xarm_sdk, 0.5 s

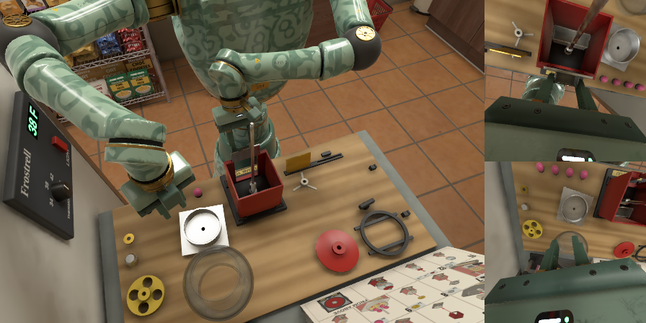R 505 -326 261, 1 1 -100, -35 94 1, 26. L 346 -127 162, 31 0 -95, 0 -100 0, 41. Base. Camera 788 -261 792, -53 15 -84, 34 94 -4
right.set_servo_cartesian([505.4, -326.4, 260.7, 179.7, 0.5, -159.8])
right.set_gripper_position(204)
left.set_servo_cartesian([345.7, -127.4, 161.7, -179.8, -18.0, -0.1])
left.set_gripper_position(319)
base.move(0.0, 0.0, 0.0)

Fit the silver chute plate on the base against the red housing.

right.set_servo_cartesian([505.7, -326.2, 260.6, 179.7, 0.5, -159.8])
left.set_servo_cartesian([346.2, -127.1, 116.8, -179.8, -18.1, 0.1])
left.set_gripper_position(240)
base.move(0.1, -0.1, 0.0)
